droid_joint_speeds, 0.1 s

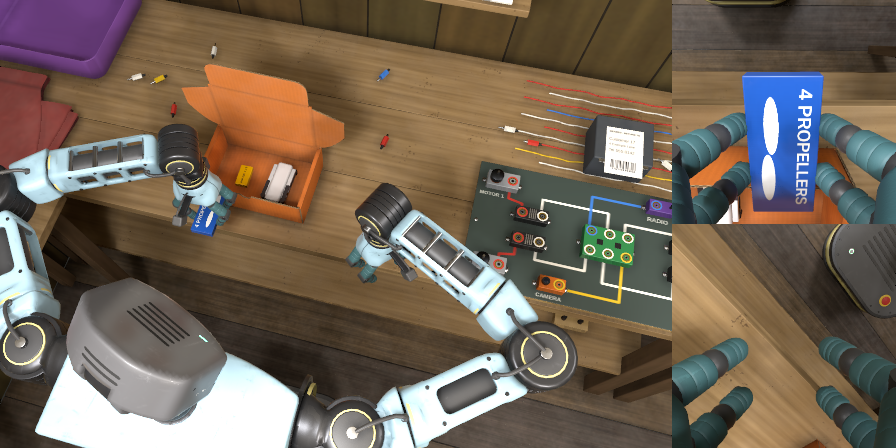R joints 94 60 -89 123 -86 93 103, 398 -205 126, 0 0 -100, -76 65 0, 43, tips 18 -30 131, 19 29 131, -19 30 131, -19 -30 131. L joints 93 47 -89 113 -87 92 156, 427 149 122, -2 0 -100, 1 100 0, 39, tips 19 27 131, 19 -28 131, -19 -28 131, -19 27 131. Torso joints 613. Base. Camera 11 -262 1181, 38 14 -91, 25 -97 -4

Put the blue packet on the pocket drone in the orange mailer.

[0.00, 0.00, 0.00, -0.01, 0.00, 0.00, -0.01, 0.61, 0.000, 0.000, 0.000, 0.000, 0.000, 0.000, 0.000, 0.000, 0.000, 0.000, 0.000, 0.000, -0.05, -0.90, -0.01, -1.34, -0.07, -0.02, -0.44, 0.78, 0.000, 0.000, 0.000, 0.000, 0.000, 0.000, 0.000, 0.000, 0.000, 0.000, 0.000, 0.000, 0.000, 0.000, 0.000, 0.00]
